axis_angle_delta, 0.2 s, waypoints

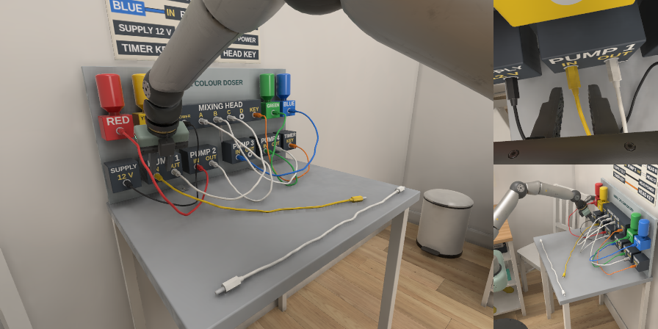R 762 214 105, 52 -5 -85, -10 -100 -1, 25. Camera 127 422 287, 76 -58 -28, -61 -79 -4

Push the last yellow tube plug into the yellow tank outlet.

position: -3.9 0.1 2.8; rotation: -0.06 0.00 -1.00 9.0
